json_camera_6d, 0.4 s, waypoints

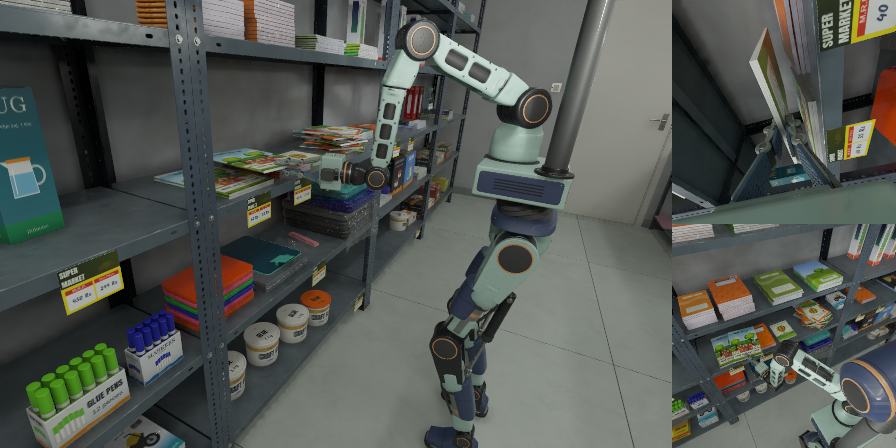R -158 -170 1086, -98 -13 16, -6 93 38, 7. Base. Camera 1263, 5 -92 -38
{"arm": {"position": [-0.158, -0.170, 1.086], "rotation": [0.194, -0.358, 0.913, -0.061, 0.925, 0.375], "gripper": 0.007}, "base": [0.000, 0.000, 0.000]}

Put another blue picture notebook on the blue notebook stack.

{"arm": {"position": [-0.189, -0.121, 1.014], "rotation": [0.067, -0.372, 0.926, -0.071, 0.924, 0.376], "gripper": 0.000}, "base": [0.000, 0.000, 0.000]}
